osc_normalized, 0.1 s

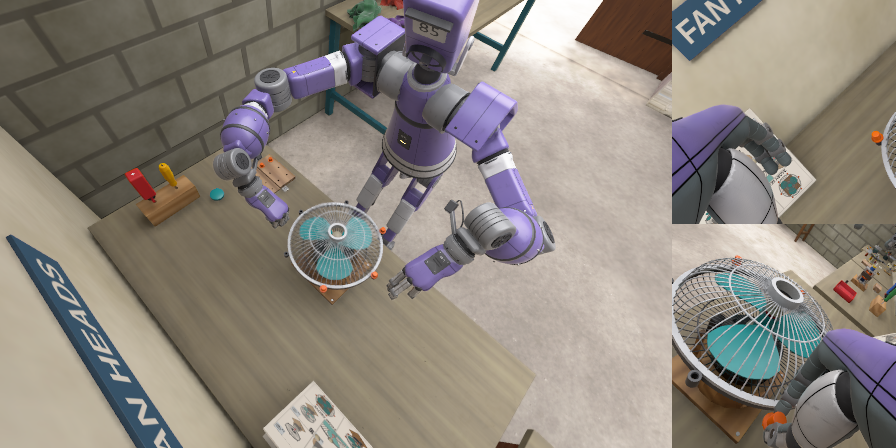R 538 -71 226, -2 0 -100, -21 98 1, 2, tips 17 34 124, 16 58 126, 7 45 63, -11 43 55. L 478 320 359, 10 -3 -99, -96 25 -10, 64, tips 15 -7 124, 24 -86 125, 7 -87 125, -10 -40 66. Base. Camera 806 340 1040, -41 -30 -86, -70 71 8

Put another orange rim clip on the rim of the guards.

[0.060, 0.122, 0.003, 0.001, 0.000, -0.106, 1.00, -0.009, -0.004, -0.005, 0.000, 0.000, 0.000, 0.000, 0.000, 0.000, 0.000, 0.000, 0.000, 0.000, 0.000, 0.000, 0.000, 0.000, 0.000, -0.35, 0.000, 0.000, 0.000, 0.000, 0.000, 0.000, 0.000, 0.000, 0.000, 0.000, 0.000, 0.000, 0.000, 0.000, 0.000]
